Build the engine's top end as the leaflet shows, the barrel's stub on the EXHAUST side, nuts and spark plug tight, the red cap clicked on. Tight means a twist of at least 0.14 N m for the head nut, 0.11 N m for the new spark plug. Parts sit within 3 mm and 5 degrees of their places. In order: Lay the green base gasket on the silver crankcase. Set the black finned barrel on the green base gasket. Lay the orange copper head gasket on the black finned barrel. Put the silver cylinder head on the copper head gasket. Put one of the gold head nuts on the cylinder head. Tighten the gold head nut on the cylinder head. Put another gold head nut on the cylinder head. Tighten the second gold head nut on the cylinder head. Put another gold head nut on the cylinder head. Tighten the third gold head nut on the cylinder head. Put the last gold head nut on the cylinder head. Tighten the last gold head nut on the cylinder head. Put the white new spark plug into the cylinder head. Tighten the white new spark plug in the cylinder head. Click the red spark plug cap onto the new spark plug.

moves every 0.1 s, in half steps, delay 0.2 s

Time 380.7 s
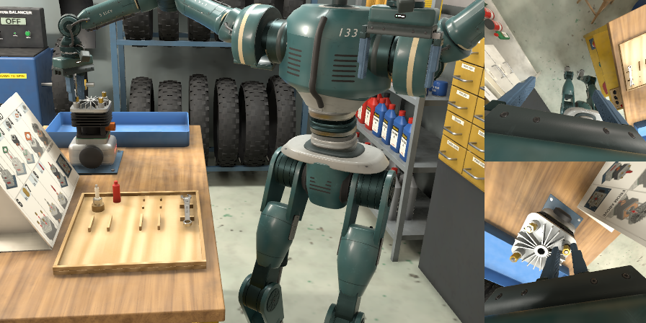C521 R377599623501600501452501412022e446522639 L571548478500600500413500550110e643493499

R500500500498384499500
R500500500500384500500
R500500500500384500500
R501500498500384500500
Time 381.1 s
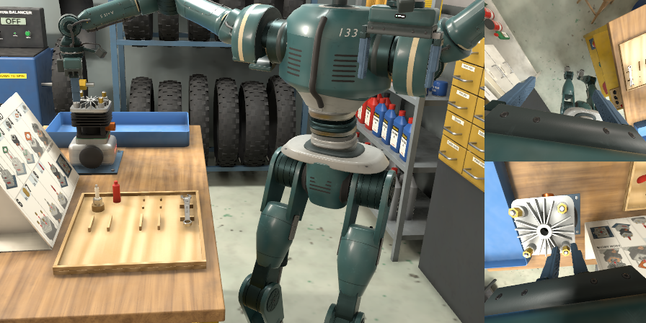C521 R377599623500600501527501404022e446525641 L571548478500600500413500550110e643493499

R500500500498382499500
R500500500498382499500
R500500500500384500500
R500500500500384500500e503516510
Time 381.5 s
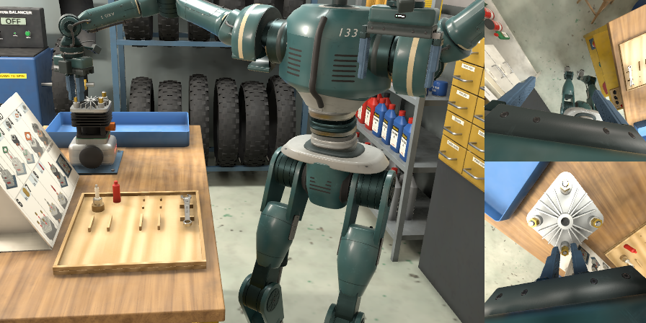C521 R377599623500600501595500469022e446527643 L571548478500600500413500550110e643493499

R500500500498384499500
R498500499498384499500
R500500500498382499500
R501500498498384499500
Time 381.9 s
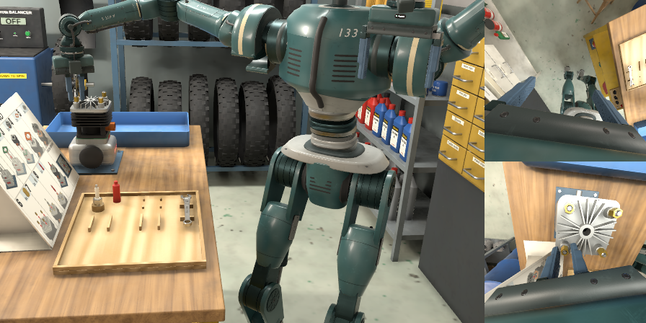C521 R377599623500600501585499553022e447530644 L571548478500600501413500550110e643493499

R500500500500392500478
R500500500500430500500
R500500500500472500500
R500500500500494500500
